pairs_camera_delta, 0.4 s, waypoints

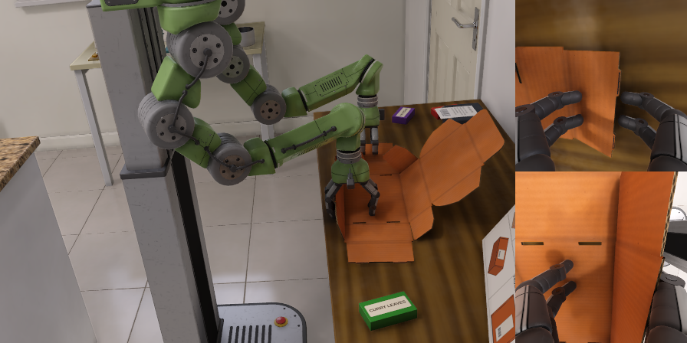R 245 96 1489, 13 86 49, -99 7 14, 80, tips 18 -48 146, 18 48 147, -18 48 147, -18 -48 146. L 337 -58 1761, 8 93 35, 13 -36 92, 49, tips 19 32 132, 18 -33 131, -18 -32 131, -18 32 131. Base. Camera 849, -11 -87 -49

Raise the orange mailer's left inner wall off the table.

R: position x=-4 y=+17 z=+7 rotation rx=-0.6 ry=-1.7 rz=+2.8 grip=+3 thumb thumb_x=+0 thumb_y=+0 thumb_z=+1 index index_x=+0 index_y=+2 index_z=+1 middle middle_x=+0 middle_y=+0 middle_z=+0 ring ring_x=+0 ring_y=+0 ring_z=+3 | L: position x=-1 y=+3 z=-16 grip=-1 thumb thumb_x=+0 thumb_y=+0 thumb_z=+0 index index_x=+0 index_y=+0 index_z=+0 middle middle_x=+0 middle_y=+0 middle_z=+0 ring ring_x=+0 ring_y=+0 ring_z=+1 | base forward=+0 left=+0 turn_left=+0.0
